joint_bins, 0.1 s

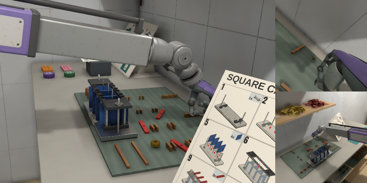R joints 5 80 250 2 -43 -3, 881 -53 866, 1 -1 -100, 100 -5 1, 1, tips 18 31 104, 19 63 105, 7 32 73, -8 28 67, -16 31 59. Torso joints 690. Base. Camera 300 -744 1229, 43 84 -32, 90 -44 4

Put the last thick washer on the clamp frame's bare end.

125 129 118 134 126 119 0 128 128 128 128 128 128 128 128 128 128 128 128 128 128 128 128 128 128 128
